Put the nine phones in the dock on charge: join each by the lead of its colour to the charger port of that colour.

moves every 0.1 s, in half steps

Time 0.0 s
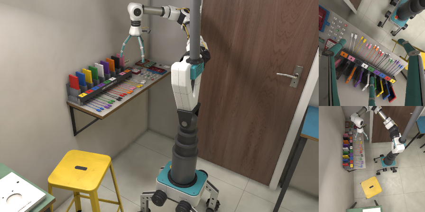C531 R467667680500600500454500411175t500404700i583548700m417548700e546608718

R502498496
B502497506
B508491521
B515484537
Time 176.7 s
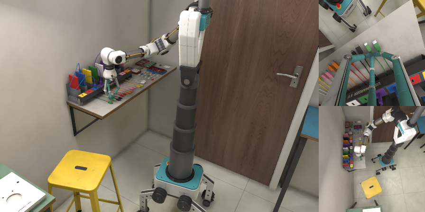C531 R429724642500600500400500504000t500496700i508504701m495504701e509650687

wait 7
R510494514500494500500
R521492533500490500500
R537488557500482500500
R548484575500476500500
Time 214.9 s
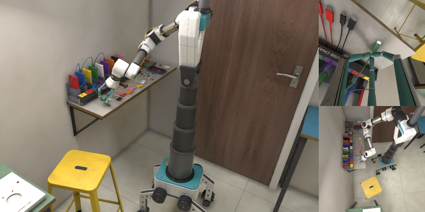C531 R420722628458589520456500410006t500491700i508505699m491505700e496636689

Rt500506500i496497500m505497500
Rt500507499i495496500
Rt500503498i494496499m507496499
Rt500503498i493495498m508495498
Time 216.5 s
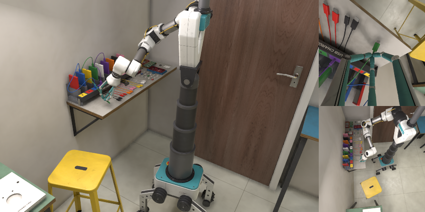C531 R422718627458589521456500410002t500493701i506506701m494505700e495634690

hold
R518500498496502496500
R540502501494502488500
R568506506488504480500
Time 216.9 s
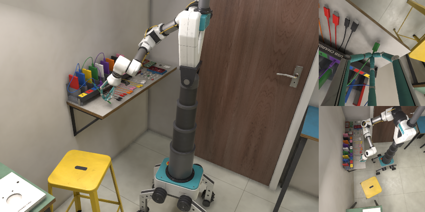C531 R424718627461590519455500411002t500493701i506506701m494505700e496634691

R590510510487504474500
R606520506489506478500
R612534503494508488500e547520529
R606556494510510514500
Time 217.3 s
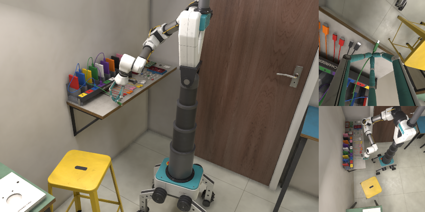C531 R441722628472595514452499412002t500493701i506506701m495505700e503636697

R590574486525510541500t500509497i492493496
R564578484533506557500
R538570485535504561500
R516552490529502553500i491493496m507494496
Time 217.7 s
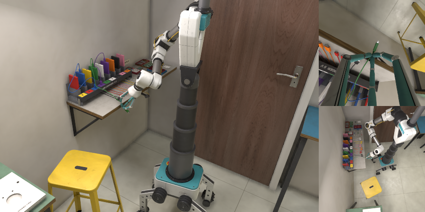C531 R452733628450581530448500414002t500493701i506506701m495505700e510649689

R504538494523500541500i492493496
R500520498513498526500t500504498i496495497m503497498
R500510498t500494498i505500498m493501499e500508488
Rt500488499i511504499m487505500
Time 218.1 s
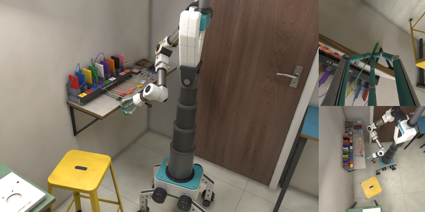C531 R451737628436567538449500414002t500492700i506505700m496504699e513655683

Rt500487500i512505500m486506501
hold
Rt500498500i503502500m498501500
hold
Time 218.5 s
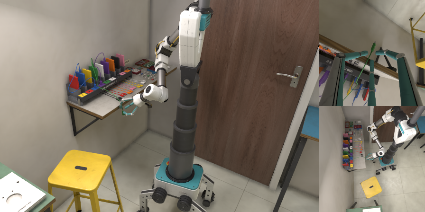C531 R451738628436567538449499414028t500479700i518510700m482510700e512655682

hold
hold
hold
hold
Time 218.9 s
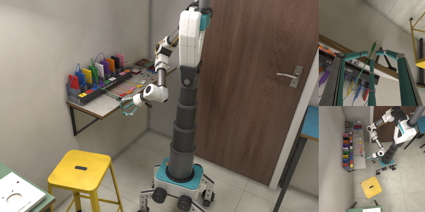C531 R451738628436567538449499414028t500480699i518510699m483510699e512655683

hold
hold
hold
R502500502498492496500i499499500
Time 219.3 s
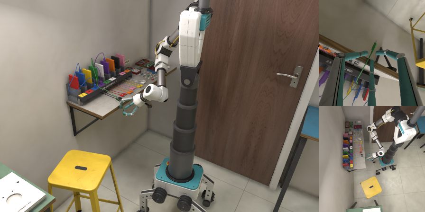C531 R451738628436567538449499414028t500480699i518510699m483510699e512655683

R502502504496480490500
R500504510492466484500
R500508510488456480500
R502508512487452478500e518440588
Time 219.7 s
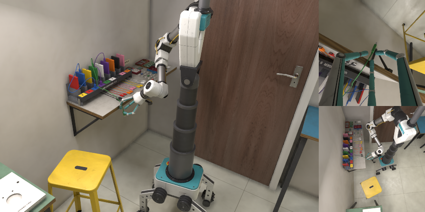C531 R451739629436573525463499407027t500480699i517509699m483510699e512649691

R502508510486454480500e526446583
R502512506488462484500
R500516504490472488500
R500522500
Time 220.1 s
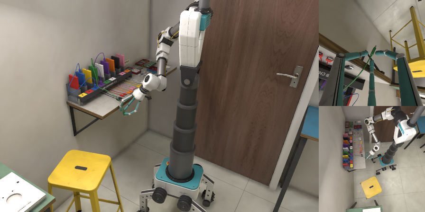C531 R452742629441580505485495401027t500480699i517509699m483510699e515642702

R500522498t500503500i498499500m502499500
R502516496t500505500i496498500m504498500
Rt500505500i496498500m504498500
R500502498t500505500i496498500m504498500
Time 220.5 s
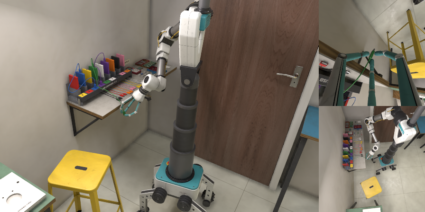C531 R452745629442581502488494401019t500485699i513508699m486508699e516642702

Rt500505500i496498500m504498500
Rt500505500i496498500m504498500
Rt500500499i496497500m504497500
Rt500508497i491494496m509494496
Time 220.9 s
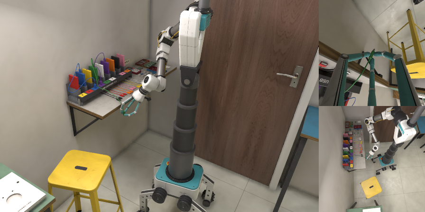C531 R452745629442581502488494401012t500488700i510507700m489507700e516642702

Rt500522491i475484487m525484487
Rt500536483i462477476m537477477
Rt500538480i463475475m535475476
Rt500537481i464473475m534474477
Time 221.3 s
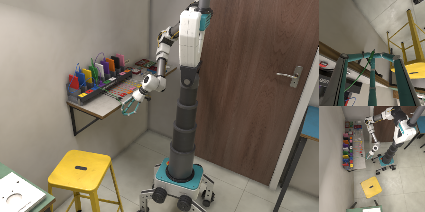C531 R452745629442581502488494401003t500491698i504506697m496506697e516642702

Rt500536482i462474474m534473477
Rt500534484
Rm534472477
hold
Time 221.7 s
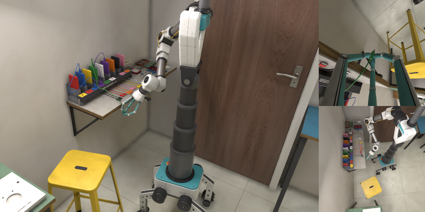C531 R452745629442581502488494401003t500491697i503506697m496506697e516642702

hold
Rt500535483m533471476
R506488494
R516474488
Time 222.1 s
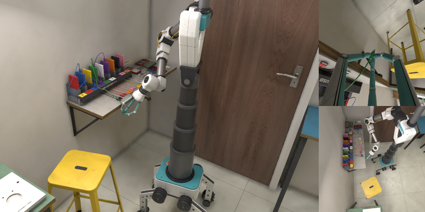C531 R452745629442581502488494401002t500491697i503506697m496505697e516642702

R522448485
R518420486502502500500m533470476e498474520
R510396492502504502500e491462526
R502380498502506502500e487456528
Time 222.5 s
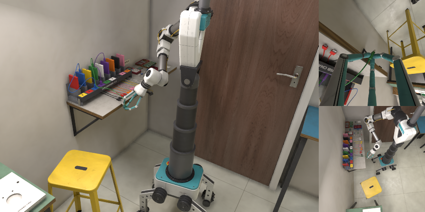C531 R454731627442581503487495401002t500491698i502506697m495505697e515639705

R492376512504508504500e491454532
R481380530504512504500e495450534
R469392551506516506500
R454410569506520506500t501535483m533470477
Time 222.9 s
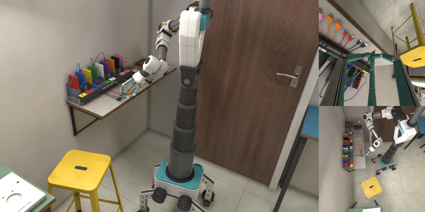C531 R452714632440580508481496402002t500491698i502506697m495505697e514631710

R446426583508522508500
R442436591508524508500
R440442595508524508500e511454532
R436446597508524510500t501535483i476476480m542477474e509454528
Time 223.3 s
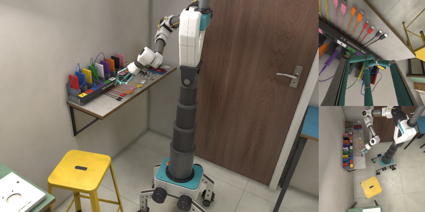C531 R441701650439576521467499406035t500514688i469496679m509474684e516623715

R432454596508524510500t500525488i494480493m543497479e507458524
R428460594508522508500t500511497i500487501m516508498e506464520
R422470592506520506500t500511497m516507498e502468514
R430484576506516506500t500512495i497484497m518504495e498476510
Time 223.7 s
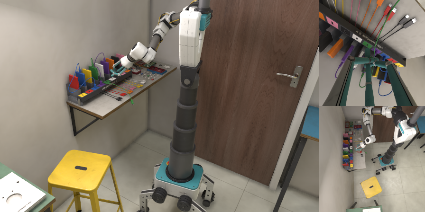C531 R430695665439573530456501410041t500518688i468496682m517476683e516617719

R453492547t500479511i534505518m481525516e498486504
R480498518502504502500e500496502
R496496502m483524513
hold
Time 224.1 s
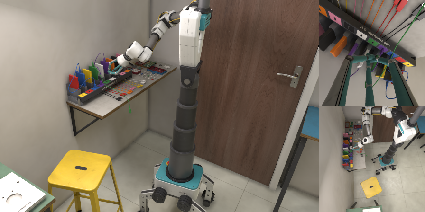C531 R424695672439571534453501412010t500505697i484502694m499487696e515615719

hold
hold
hold
hold
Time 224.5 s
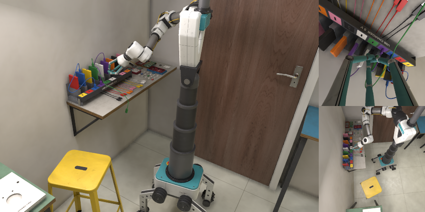C531 R424694672439571534453501412010t500505697i485502694m498487696e515615719

R486512512500502500500
R471526523502504502500
R459536535502506502500
R459540535
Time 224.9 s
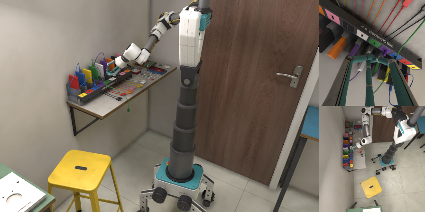C531 R420698675439571535451501413010t500505697i485502694m498487696e515617718

R469542525500504502500
R484544514
R494532502
R500518500
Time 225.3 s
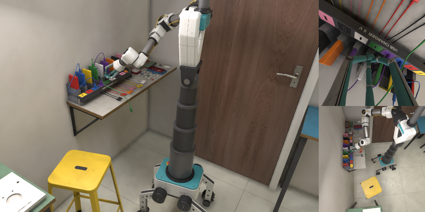C531 R416706679439570537449501414010t500505697i485502694m498487697e514620716

hold
hold
hold
hold
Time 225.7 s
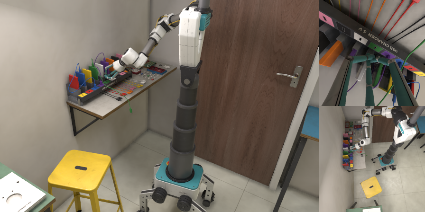C531 R416706679439570536449501414010t500505697i485502694m498487697e514620716

hold
hold
hold
hold
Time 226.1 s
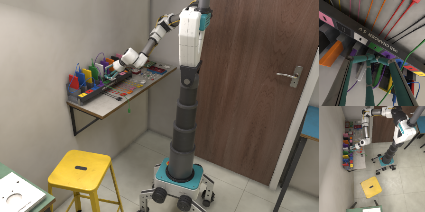C531 R416706679439570536449501414010t500505697i485502694m498487697e514620716

hold
hold
hold
hold
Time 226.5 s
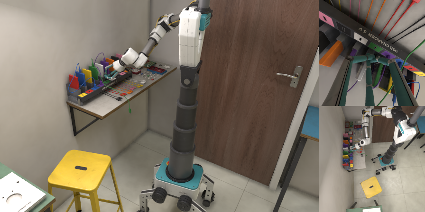C531 R416706679439570536449501414010t500505697i485502694m498487697e514620716

hold
hold
hold
hold
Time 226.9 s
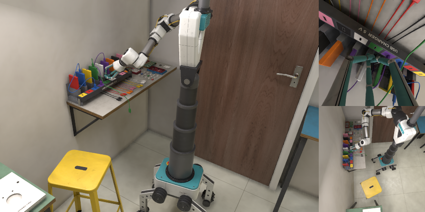C531 R416706679439570536449501414010t500505697i485502694m498487697e514620716

hold
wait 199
R514482492t500492503i518500506m497512503e504488508
R532470487t500486503i523503506m493515503e512484514
R557462473t500480503i529506506m487518503e520486518
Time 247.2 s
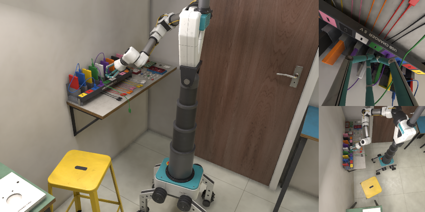C531 R419704678439570536449501414007t500503696i486503694m496488696e515619717

R579466462t500478503i530507506m486519503e528498517
R597480448i523508505e528512509
R607496439i508503500m497507500e526526501
R610506433i503500500e522536495
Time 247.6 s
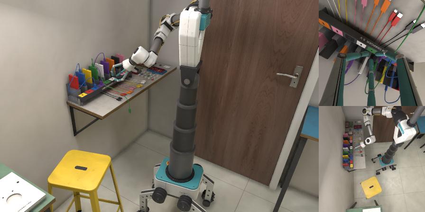C531 R433701671439570536450501414023t500482700i514511700m484507699e519620719

R612514431e520544488
R610522431502500500500e515552478
R606530430502502500500e511560470
R598544428e509566462
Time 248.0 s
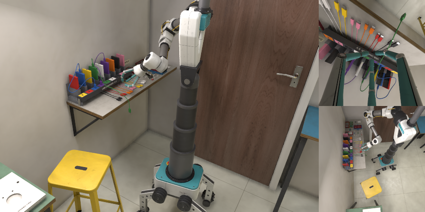C531 R451704660439570537449501414024t500482700i516509700m484509699e521629715

R590558428500500500500e509568456
R576574430e507570450
R566586432e521580446
R552598433e529586439
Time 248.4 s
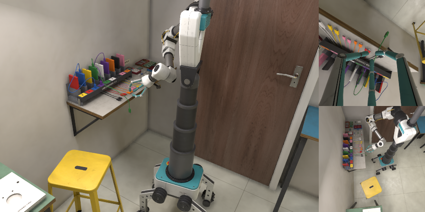C531 R465718646439570537449501414024t500482700i516509700m484509699e522642706

R537604439502502498500
R511604452502506494500
R485598468502508492500
R470580481502508490500
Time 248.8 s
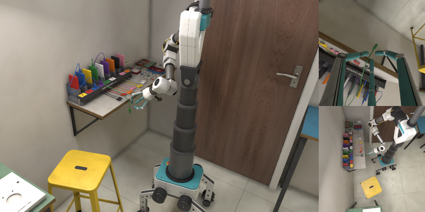C531 R467736639442571540447504416024t500482700i516509700m484509699e524654695

R470560489502506492500e481514466
R480534496
hold
hold
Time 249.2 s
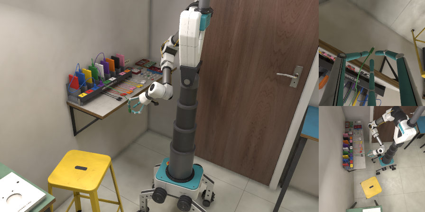C531 R464742639445573542445506417024t500482700i516509700m484509699e522656690

hold
hold
R492510504498504502500
R486522510496508502500
R482530514494510504500
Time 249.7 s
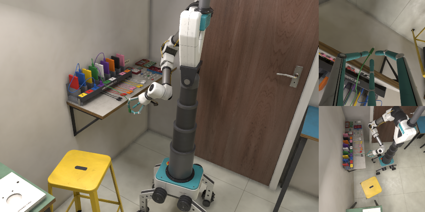C531 R463743639445573542444505417024t500482700i516509700m484509699e522656690

R482528514
R484524512496504502500
R484520510
R490514506
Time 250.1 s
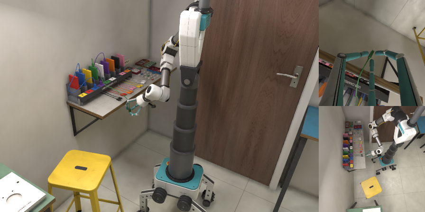C531 R460748642446573542441502420024t500482700i516509700m484509699e522657689

hold
hold
Rt500503500i497498500m502499500
Rt500505500i495497500m504498500
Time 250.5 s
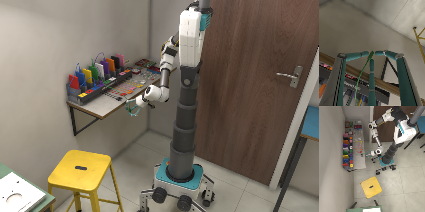C531 R459749643446573542441502420023t500483700i516509700m484509699e522657689

Rt500505500
Rt500505500i495497500m504498500
Rt500506500i495497500m504498500
Rt500501499i499500499
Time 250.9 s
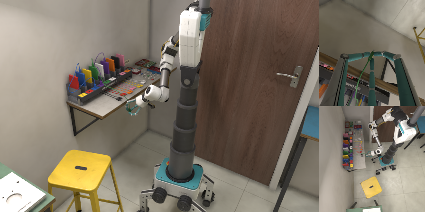C531 R459749643446573542441502420013t500488700i511507700m489507700e522657689

Rt500500499i500500499m504497500
Rm504496500
Rt500504499i496497499m503497499
Rt500512496i487492495m510493495
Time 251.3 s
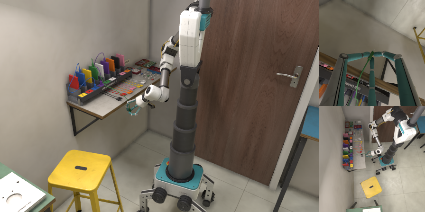C531 R459749643446573542441502420010t500487700i509506699m492506700e522657689

Rt500519493i479487491m518489490
Rt500521492i480486490m521486489
Ri484486492m518486490
Rt500520492i485486492m517485491
Rt500519493i485485492
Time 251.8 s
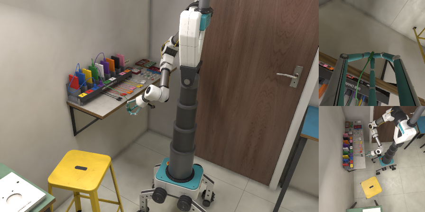C531 R459749643446573542441502420004t500489699i504505698m495505698e522657689

Ri486485492
hold
Ri486484492m516484491
hold
R506490496t500522491i484482490m518482489
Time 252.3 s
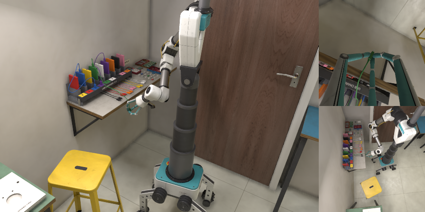C531 R459749643446573542441502420003t500489699i504505698m495505698e522657689

R518474488
R522450487m518482489e502490514
R520420486i484481490m518481489e497482522
R510396492502500502500e493474530
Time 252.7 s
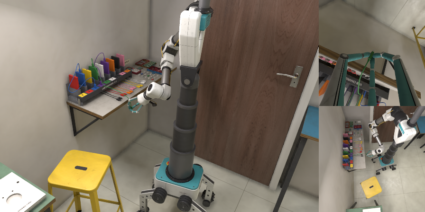C531 R462742641446573541441502419003t500489699i504505698m496504698e522655691

R502380498e491470534
R494372504m516481490e487466536
R484372514502498502500e485460540
R465380527504498502500i485481491e485452544
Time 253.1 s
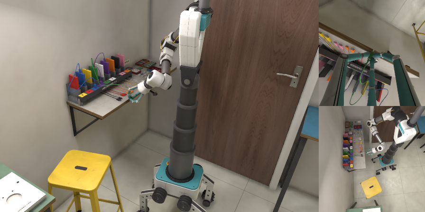C531 R461722642445573541441502419003t500488699i504504698m495504698e520650697

R449394545506496504500e485444548
R435410556506496504500e487438552
R424424566506496504500e491434556
R418434572506496504500i487481491m515482490e495432554
